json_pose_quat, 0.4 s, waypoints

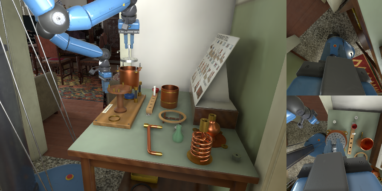R 459 164 1078, 0 41 -91, 100 2 0, 17. L 307 343 779, 0 0 -100, 50 -87 0, 27. Base. Camera 473 -802 1176, 6 93 -35, 100 -6 2
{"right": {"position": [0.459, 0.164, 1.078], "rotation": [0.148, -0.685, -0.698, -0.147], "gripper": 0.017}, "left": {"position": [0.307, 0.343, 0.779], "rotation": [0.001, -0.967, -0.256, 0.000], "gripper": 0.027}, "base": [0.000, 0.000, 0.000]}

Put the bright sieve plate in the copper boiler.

{"right": {"position": [0.459, 0.163, 1.000], "rotation": [0.151, -0.686, -0.697, -0.144], "gripper": 0.000}}
